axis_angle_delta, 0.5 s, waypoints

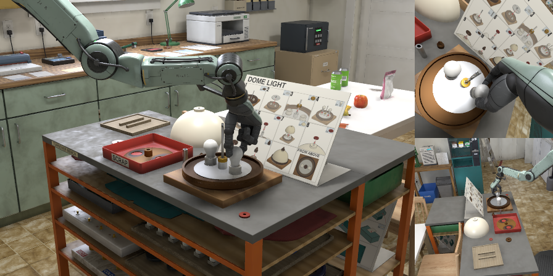R 676 -202 114, -23 -13 -96, 84 48 -26, 21, tips 19 28 148, 20 84 150, 8 53 80, -13 49 72. Base. Camera 147 -1456 606, 32 90 -31, 94 -33 -1

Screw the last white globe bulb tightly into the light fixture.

position: 0.0 -0.2 -0.1; rotation: 0.00 -0.01 -1.00 36.7; gripper: 0.7; thumb: 0.1 1.2 -0.2; index: 0.1 -1.1 -0.2; middle: 0.0 0.1 -0.4; ring: 0.0 0.1 -0.4
base: 0.0 0.0 0.0
